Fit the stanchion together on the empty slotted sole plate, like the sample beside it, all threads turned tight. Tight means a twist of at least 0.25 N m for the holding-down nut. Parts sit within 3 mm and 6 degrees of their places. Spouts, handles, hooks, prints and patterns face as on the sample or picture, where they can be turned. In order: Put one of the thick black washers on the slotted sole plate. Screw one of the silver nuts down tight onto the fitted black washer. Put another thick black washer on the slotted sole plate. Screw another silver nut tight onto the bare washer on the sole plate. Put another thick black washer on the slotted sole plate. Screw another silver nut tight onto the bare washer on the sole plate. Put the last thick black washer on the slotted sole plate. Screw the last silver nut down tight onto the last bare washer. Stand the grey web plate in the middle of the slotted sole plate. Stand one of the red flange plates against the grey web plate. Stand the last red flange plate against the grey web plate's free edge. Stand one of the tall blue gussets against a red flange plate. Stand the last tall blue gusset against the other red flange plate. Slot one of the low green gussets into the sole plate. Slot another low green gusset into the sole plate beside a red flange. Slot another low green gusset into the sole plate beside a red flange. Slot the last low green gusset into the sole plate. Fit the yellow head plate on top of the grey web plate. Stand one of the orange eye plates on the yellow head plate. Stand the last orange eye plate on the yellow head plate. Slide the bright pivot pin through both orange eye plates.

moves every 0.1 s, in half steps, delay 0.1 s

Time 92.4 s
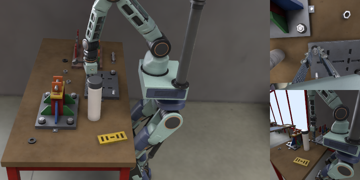C534 R461758626501600500481500598023e486607601

R503500495500608500500
R503500495500608500500
R504500493500606500500e499516454
R504500493500606500500e500518452
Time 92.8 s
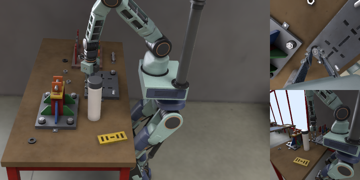C534 R461758626501600500558499581023e485610593

R503500492500606500500e499518457
R503500492500604500500e500518460
R503500492500606500500e501518461
R501500491500606500500e500518462
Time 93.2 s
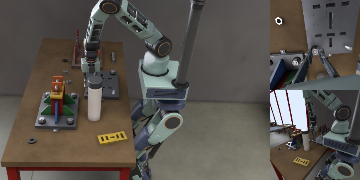C534 R462758626501600500599499515023e485614584

R501500491500608500500e502518463
R501500491500606500500e503518466
R501500491500606500500e502520468
R501500491500608500500e502518471
